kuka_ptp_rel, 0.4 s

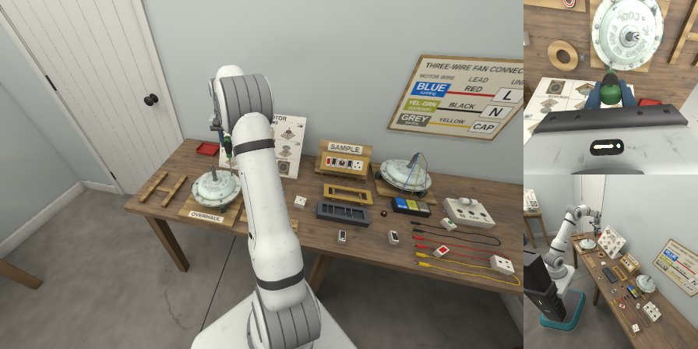R joints 18 35 76 0 69 -160, 654 -187 224, 1 0 -100, 61 79 1, 31. Torso joints 466. Base. Head -35 43. Camera -8 103 705, 60 -42 -68, -57 -82 0

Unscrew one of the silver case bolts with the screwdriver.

PTP_REL {A1 -0.21, A2 -0.02, A3 0.07, A4 -0.43, A5 0.28, A6 51.26}
GRIP(21.7)
